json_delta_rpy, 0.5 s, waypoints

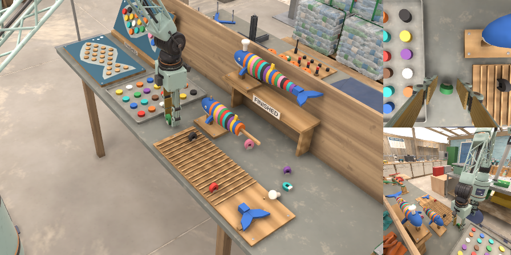R 792 -292 24, 0 1 -100, -61 -79 0, 57. Base. Camera -346 -917 1027, 70 33 -63, 43 -90 0

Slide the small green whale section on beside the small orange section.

{"arm": {"position": {"x": -0.4, "y": 0.7, "z": -0.1}, "rotation": {"roll": -0.3, "pitch": -0.1, "yaw": 0.0}, "grip": 0.15}, "base": {"forward": 0.0, "left": 0.1, "turn_left": 0.0}}
